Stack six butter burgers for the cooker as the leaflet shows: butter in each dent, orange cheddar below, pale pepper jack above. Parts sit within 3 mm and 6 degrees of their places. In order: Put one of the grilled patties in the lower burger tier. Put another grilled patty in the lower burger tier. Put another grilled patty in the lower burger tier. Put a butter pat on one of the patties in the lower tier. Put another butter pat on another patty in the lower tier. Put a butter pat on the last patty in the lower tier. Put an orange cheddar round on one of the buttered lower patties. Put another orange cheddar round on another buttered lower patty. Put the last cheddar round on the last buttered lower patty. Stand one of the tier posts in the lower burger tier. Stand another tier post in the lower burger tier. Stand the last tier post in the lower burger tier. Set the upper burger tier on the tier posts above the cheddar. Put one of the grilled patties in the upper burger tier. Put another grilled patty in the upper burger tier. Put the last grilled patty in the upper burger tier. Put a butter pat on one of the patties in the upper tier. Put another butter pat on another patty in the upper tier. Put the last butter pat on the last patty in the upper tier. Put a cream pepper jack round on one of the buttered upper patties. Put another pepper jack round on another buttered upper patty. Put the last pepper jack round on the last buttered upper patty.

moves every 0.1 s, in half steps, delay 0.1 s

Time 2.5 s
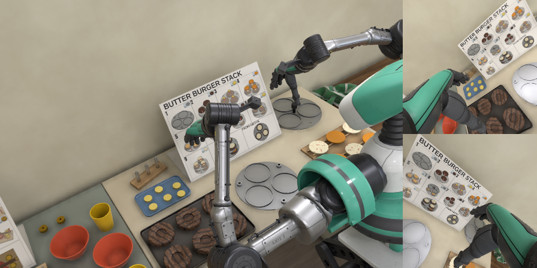C540 R548684512500600500449500586096t515488623i521606624m504606625r487607622l472604602e636654528 L488680450500600499550500413096t515512623i521394624m504394625r487393622l472396602e496693370

hold
B499502500
B496506499
B493513498
B489519497
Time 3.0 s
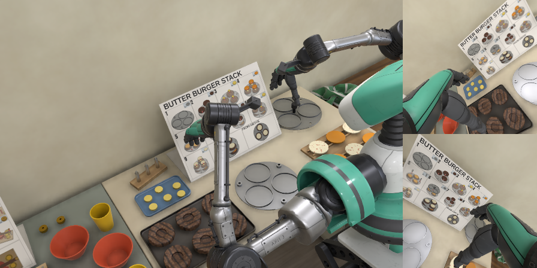C540 R547685511500600500449500586096t515488623i521606624m504606625r487607622l472604602e635654525 L487680449500600499549499413096t515512623i521394624m504394625r487393622l472396602e495693368

B486525496
B483531495
B481535495
B479538494
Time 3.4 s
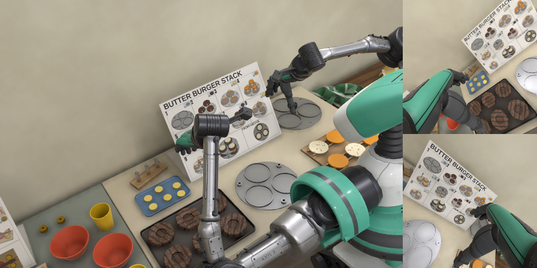C540 R539685497500600500451500587096t515488623i521606624m504606625r487607622l472604602e629654513 L478680436500600499548499412096t515512623i521394624m504394625r487393622l472396602e487693357

B477541494
B476543494
B476542494
B477541494
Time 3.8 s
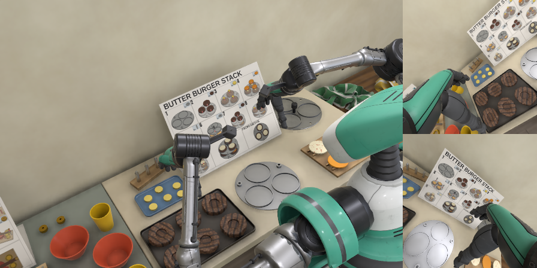C540 R530684480500600500452500588096t515488623i521606624m504606625r487607622l472604602e620654495 L468680420500600500547500411096t515512623i521394624m504394625r487393622l472396602e475693342

B478540494
B480537494
B482533495
B484528496
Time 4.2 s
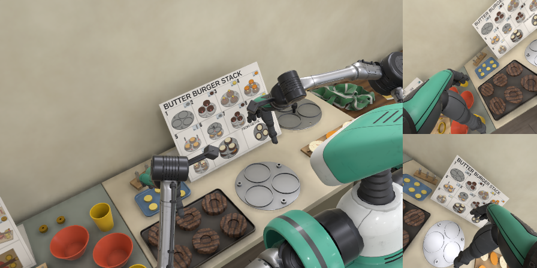C540 R523684468500600500453500589096t515488623i521606624m504606625r487607622l472604602e612654479 L460681409500600500545500411096t515512623i521394624m504394625r487393622l472396602e464693329

R503500503 L503498503 B487523496
B491516497
B495510499
hold
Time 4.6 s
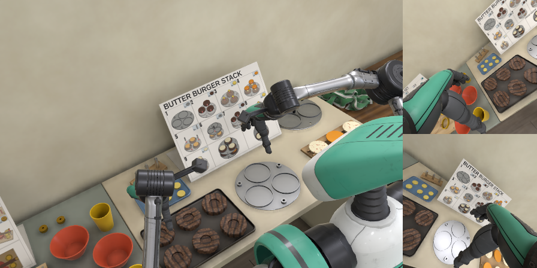C540 R519684461501600501454500589096t515488623i521606624m504606625r487607622l472604602e608654472 L455680403500600500545500410096t515512623i521394624m504394625r487393622l472396602e459693323

hold
hold
hold
hold
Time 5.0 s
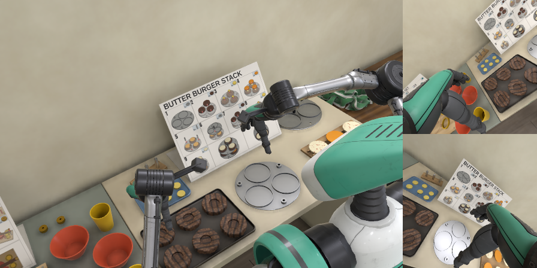C540 R519685462500600500454500589096t515488623i521606624m504606625r487607622l472604602e608654472 L456680403500600499545499410096t515512623i521394624m504394625r487393622l472396602e459693323

hold
hold
hold
E496500
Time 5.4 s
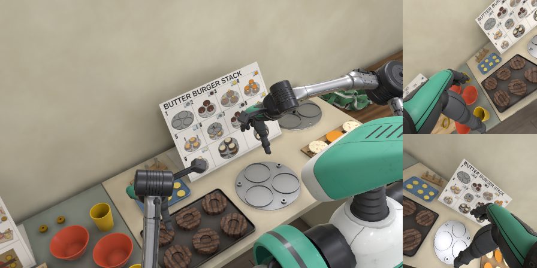C540 R519685462500600500454500589096t515488623i521606624m504606625r487607622l472604602e608654472 L455680403500600499545499410096t515512623i521394624m504394625r487393622l472396602e459693323

E478500
E453500
E434500
E436500
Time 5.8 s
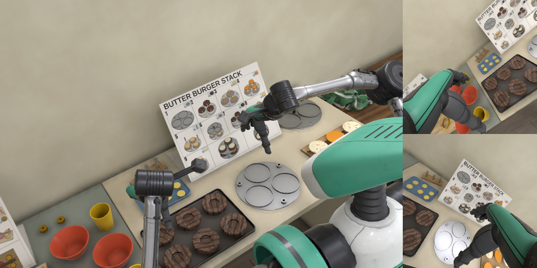C540 R519685462500600500454500589096t515488623i521606624m504606625r487607622l472604602e608654472 L455680403500600499545499410096t515512623i521394624m504394625r487393622l472396602e459693323

hold
hold
hold
hold
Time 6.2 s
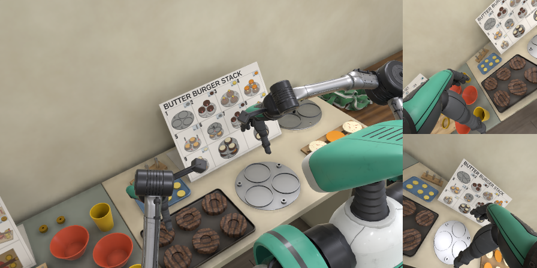C540 R519685462500600500454500589096t515488623i521606624m504606625r487607622l472604602e608654472 L455680403500600499545499410096t515512623i521394624m504394625r487393622l472396602e459693323

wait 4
Lr500504501
Li501500500m501500500r500524499l501512505
Li502500500m502500500r501557481l505543504
Li502500500r502558455l507562480
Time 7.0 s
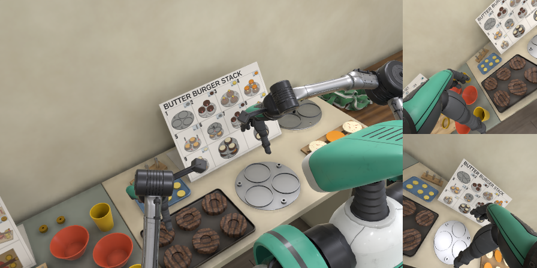C540 R519685462500600500454500589096t515488623i521606624m504606625r487607622l472604602e608654472 L455680403500600499545499410096t515512623i522395624m505394625r487425619l474414609e459693323

Lr502536452l505548456
Ll502520459
Lr501501490l500502478
Ll501500495
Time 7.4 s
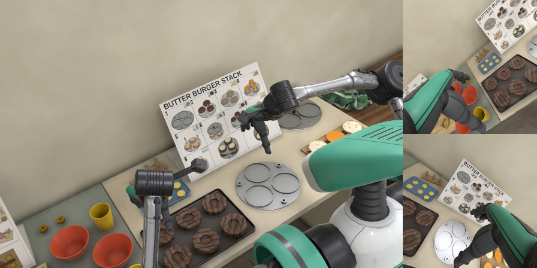C540 R519685462500600500454500589096t515488623i521606624m504606625r487607622l472604602e608654472 L455680403500600499545499410096t515512623i523394624m506394625r490460571l478462564e459693323

Lr501500498l501500498
Rr500497501 Lr500499495l500499497
Ri501500500m501500500r500476499l501488505 Lr500499496l500499497
Ri502500500m502500500r501442481l505457504 Lr500500498
Ri502500500r502441455l507438480 Lr500500499
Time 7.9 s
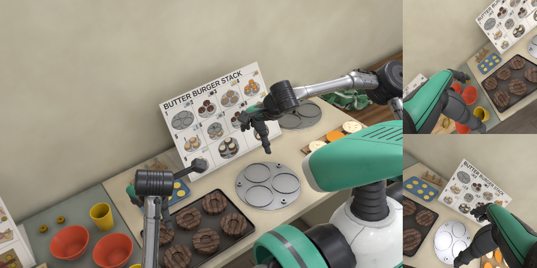C540 R519685462500600500454500589096t515488623i522605624m505606625r487589622l473596606e608654472 L455680403500600499545499410096t515512623i523394624m506394625r490459567l479461560e459693323

Rr503464451l505452456
Rl502481460
Rl500500479
Rr500500497l501500495
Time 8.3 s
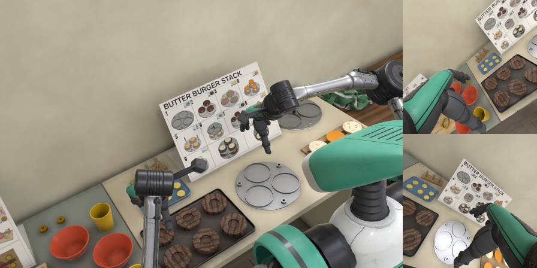C540 R519685462500600500454500589096t515488623i523606624m506606625r490539571l478539564e608654472 L455680403500600499545499410096t515512623i523394624m506394625r490460566l479461560e459693323

Rr500501496l501500495
R499502497497500501500r500501496
R499504493493500501500l500500498
R497508488488498503500e506502502
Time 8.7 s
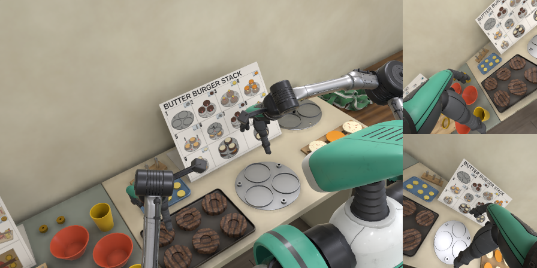C540 R519685461500600498454502589096t515488623i523606624m506606625r490540566l479539560e608655472 L455680403500600499545499410096t515512623i523394624m506394625r490460566l479461560e459693323

R495512481481498505500e510500502
R495516472473500506500e512500503
R493518465466500509500e514502504
R491516459460502511500e518508508
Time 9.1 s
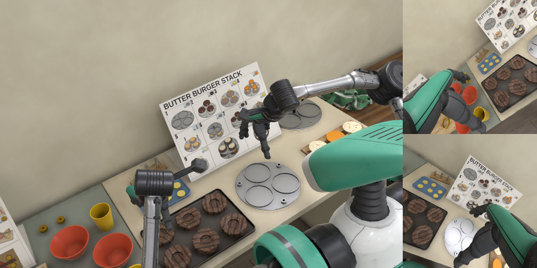C540 R517688456496598483453513587096t515488623i523606624m506606625r490540566l479539560e610655473 L456680403500600499545500410096t515512623i523394624m506394625r490460566l479461560e459693323

R492512453453504513500e517508507
R489506445446506514500e519506506
R488496441439510515500e521508507
R486484440430514516500e525510508
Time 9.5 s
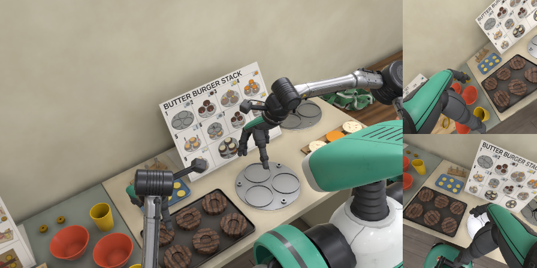C540 R514689442485582445454543578096t515488623i523606624m506606625r490540566l479539560e614657474 L455680403500600499545499410096t515512623i523394624m506394625r490460566l479461560e459693323

R486470442424518515500e529510508
R483454449419524516500e529512508
R478440460413530515500e529514508
R474424478408536513500e534514508
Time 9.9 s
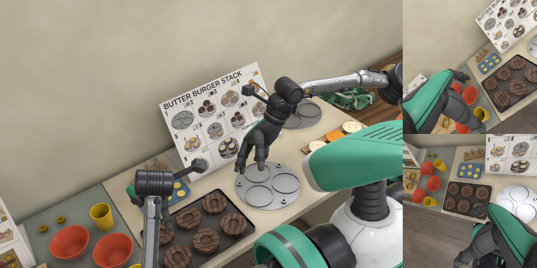C540 R511681430468544416458573554096t515488623i523606624m506606625r490540566l479539560e620659476 L456680403500600499545499410096t515512623i523394624m506394625r490460566l479461560e459693323

R473412502402542510500e534516508
R472406529398546509500e538518508
R472408560395550507500e534518506
R474416591392554504500e539520506
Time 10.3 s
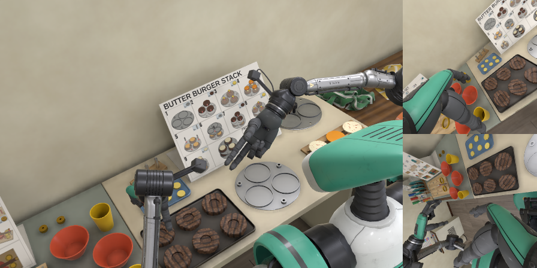C540 R502657434437473428462593498096t515488623i523606624m506606625r490540566l479539560e627662477 L456680403500600499545499410096t515512623i523394624m506394625r490460566l479461560e459693323

R481430620389556500500e535520504
R490454646386560497500e538520503
R502482664385562494500e539520501
R516512672386562493500e537520500
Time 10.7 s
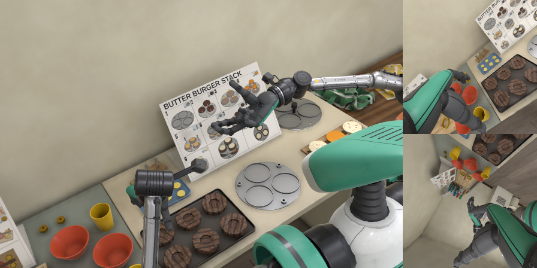C540 R499646461419442488454574452096t515488623i523606624m506606625r490540566l479539560e634665477 L455680403500600499545500410096t515512623i523394624m506394625r490460566l479461560e459693323

R530546674387562489500
R545574665388562487500
R564586647399562487500e536518496
R581580621414564487500e539520495
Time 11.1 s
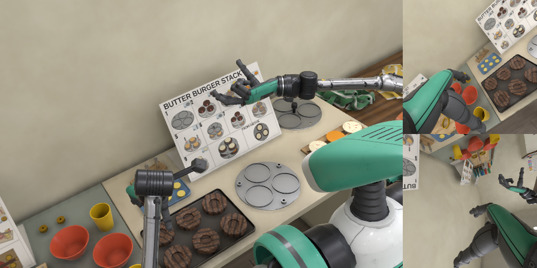C540 R506658500428472563431530434096t515488623i523606624m506606625r490540566l479539560e642669477 L455680403500600499545500410096t515512623i523394624m506394625r490460566l479461560e459693323

R602570607424564489500e543522492
R635580623417568495500e553530488
R665604638406570501500e564544484
R679622622403566504500e565552480
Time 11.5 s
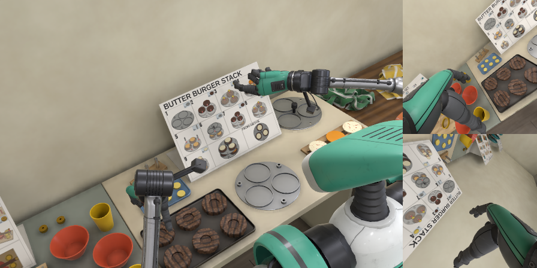C540 R531677527466525591407502464096t515488623i523606624m506606625r490540566l479539560e653676474 L455680403500600500545500410096t515512623i523394624m506394625r490460566l479461560e459693323

R675622583406560506500e560546476
R661612547413554506500e556540470
R645598516419548507500e550532469
R630584497427542508500e543526470
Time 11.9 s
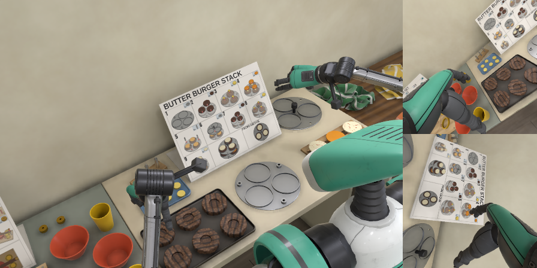C540 R568704542497578562401489510096t515488623i523606624m506606625r490540566l479539560e665685468 L456680403500600499545500410096t515512623i523394624m506394625r490460566l479461560e459693323

R613570485436534507500e539522469
R596556480445528507500e531522472
R579540477452524506500
R564530477461520505500
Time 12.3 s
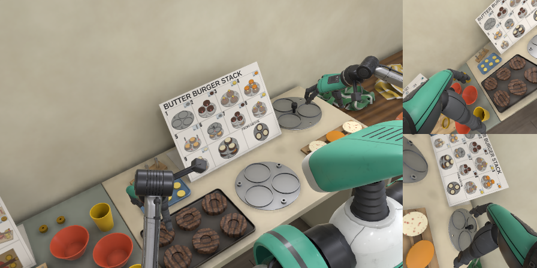C540 R593720536502598518408495539096t515488623i523606624m506606625r490540566l479539560e673689462 L456680403500600499545500410096t515512623i523394624m506394625r490460566l479461560e459693323

R546520478470514505500
R533512484479510504500
R521506492486506503500
hold
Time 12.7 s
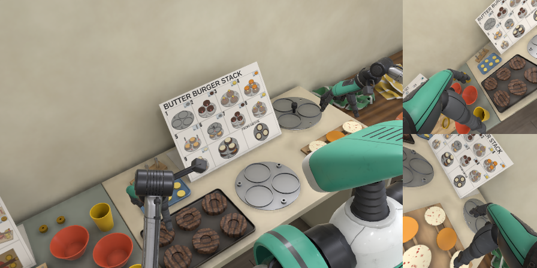C540 R600723532500600500412500547096t515488623i523606624m506606625r490540566l479539560e676690459 L456680403500600499545499410096t515512623i523394624m506394625r490460566l479461560e459693323

R501500498
hold
hold
R500514500t500501500i500497501m500499500 L506514507500506500500t500499500i500504501m500501500
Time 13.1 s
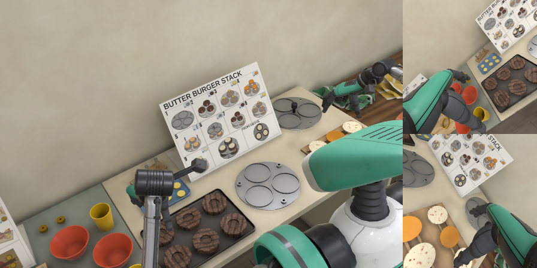C540 R600723532500600500412500547096t515488623i523606624m506606625r490540566l479539560e676690459 L455680403500600499545499410096t515512623i523394624m506394625r490460566l479461560e459693323

R500530500t500506501i500492501m500493500 L512534514500512500500
R500552500t500511501m500488500 L517558522500522500500t500492503i500506502m500504501r500500499l500500499
R499566502t500507501i501495500m500495500e503506497 L522574529500530500500t500497501i501500500m500504500r499500500l501500500e516530478
R497574501t500505500i501496500m500495500e501510498 L529588534500534500500l500500501e516536483
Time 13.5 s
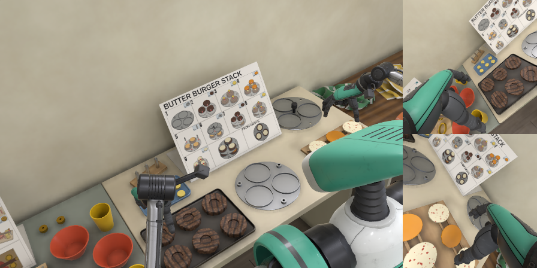C540 R600731532500600500412500547086t515496624i523598625m506597625r490540566l479539560e676691459 L458689407500600499534499406095t515508624i523399626m506396626r490460566l479461559e461697319

R497570501t500503501m500498500l500500499 L530592537502534501500r500500501l500500501
R500558500t500510501i499495501m500494500r500500498l500500498 L529594539502536501500
R500538500503500499500t500501500i499500500m500499500r500501500l500500499 L529596539500536500500e509522489
R501520498t500498499i500501500r500500501 L530596537500536500500e505516498
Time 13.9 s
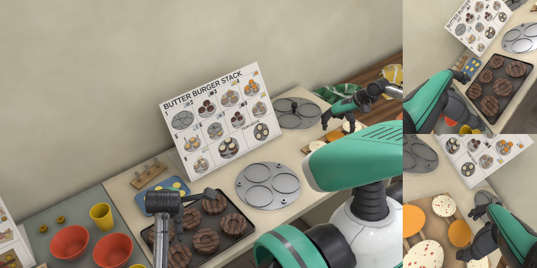C540 R600745532500600500412500547074t515504625i523593626m506593625r490540565l479539559e676694459 L465712415500600499505499400095t515508624i524398625m506398625r490460567l479461560e464702317

Rr500500501l500500501 L530596537503536499500e502516505
L530594537503536499500e497508507
R500502500 L530598537502536501500e490500513
L529590539502536501500e484496523
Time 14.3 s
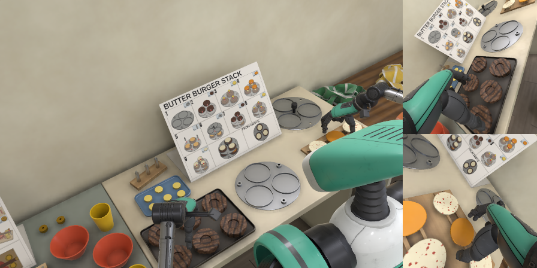C540 R600746532500600500412500547080t515499624i524594626m506594625r490540566l478539560e676694458 L471729422500600499482499402095t515508624i524398625m506398625r490460567l479461560e463703319

L526584535502532501500e481490524
L519566526502522501500e484488522
L514546517502514501500
L507522509
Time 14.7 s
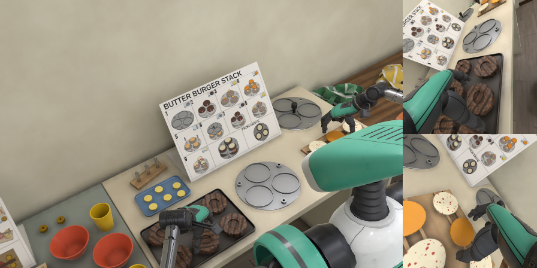C540 R600746532500600501412500547080t515499624i524594626m506594625r490540566l478539560e676693459 L476745428500600499463499407095t515508624i524398625m506398625r490460567l479461560e459701324

L501508503500502500500
hold
hold
hold
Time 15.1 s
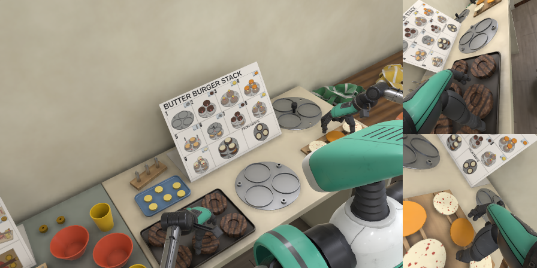C540 R600746532500600500412500547080t515499624i524594626m506594625r490540566l478539560e676693459 L477747429500600500461500408095t515508624i524398625m506398625r490460567l479461560e459701324

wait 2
Le502516501
Le503526503
L502500501e504530502
Le505532504
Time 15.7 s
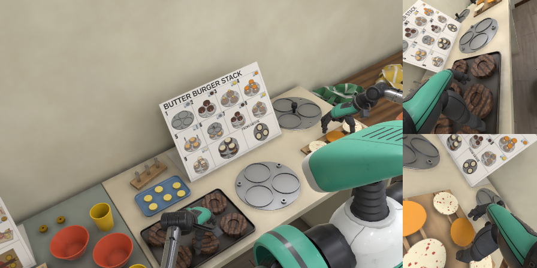C540 R600746532500600500412500547080t515499624i524594626m506594625r490540566l478539560e676693459 L477747429500600500461500408095t515508624i524398625m506398625r490460567l479461560e459705324

Le506534502
Le507540503
Le510546507
Le512552512
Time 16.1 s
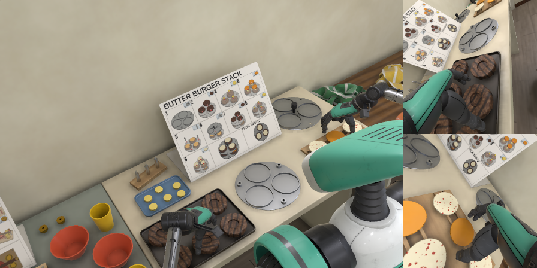C540 R600746532500600500412500547080t515499624i524594626m506594625r490540566l478539560e676693459 L477747429500600500461500408095t515508624i524398625m506398625r490460567l479461560e461714325

Le514556513
L503500499e519564517
Le524568521
L502500501t500499500i500501500e528568527
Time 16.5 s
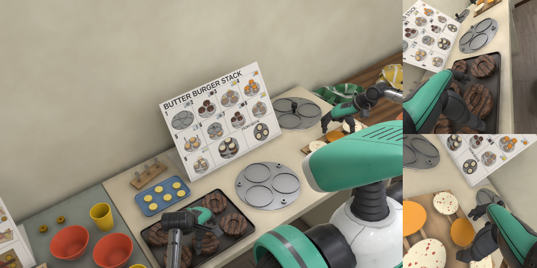C540 R600746532500600500412500547080t515499624i524594626m506594625r490540566l478539560e676693459 L477747429500600500461500408095t515508624i524398625m506398625r490460567l479461560e465727329

L500508500t500494500i500506500m500505500e524552521
L501518498e517528505
L499524497t500495500i500505500m500505500
L499524497t500495500i500505500m501505500
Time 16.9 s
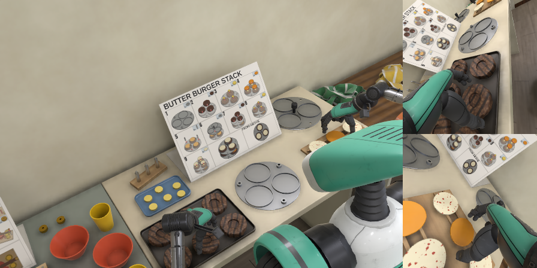C540 R600746532500600500412500547080t515499624i524594626m506594625r490540566l478539560e676693459 L477750429499600500461500408084t515503624i524404625m506403625r490460567l479461560e469734331

L500518500t500494500i500505500m501505500
L500508500t500494500i500501500m501500500
Lt500495500i500501500m500501500r500500499l500500499
Lt500491501i499504501m499504500r500500497l500500498
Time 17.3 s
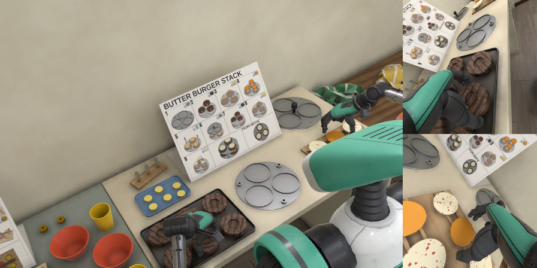C540 R600746532500600501412500547080t515499624i524594626m506594625r490540566l478539560e676693459 L477752429499600500461500408079t515500624i524406625m507405625r490460566l479461560e470735330

Lt501487501i499507501m499507500l501500497
Lr500500497
Lt501487501i500507501m500507500r500500497l501499497
Lr500500497
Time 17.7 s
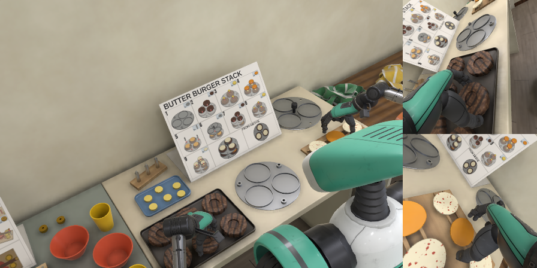C540 R600746532500600500412500547080t515499624i524594626m506594625r490540566l478539560e676693459 L477752429499600500461500408076t515498624i524408626m506407625r490460562l479460556e470735330

Li500507500r500500497l500500498
Lr500500497l500500498
L500498500
L500490500r500499497l500499498
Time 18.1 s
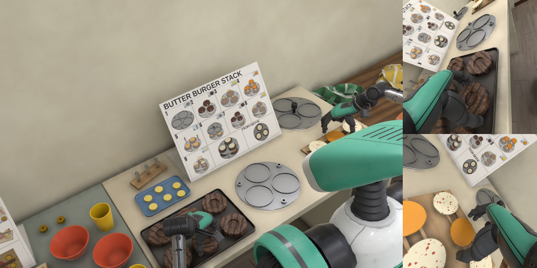C540 R600746532500600500412500547080t515499624i524594626m506594625r490540566l478539560e676693459 L477752429499600500461499408075t515498624i524409625m506407625r490460559l479460553e470735331

L506476507
L515460522501498498500
L531460546t500487500r499499499l500499499
L547470568500496500500e452472571
